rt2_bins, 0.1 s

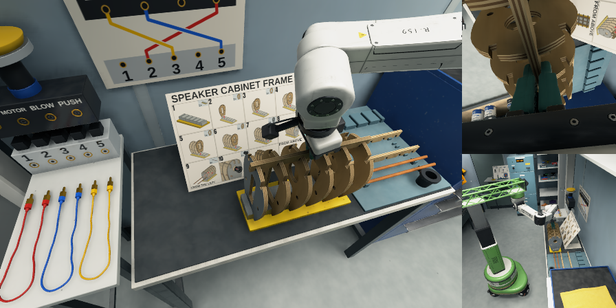R 608 -230 232, 0 -38 -93, 87 -46 19, 8. Base. Head -44 50. Camera 498 141 623, 46 -45 -77, -69 -72 0

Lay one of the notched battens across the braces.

0 129 128 127 132 137 128 255 128 128 128 128 128
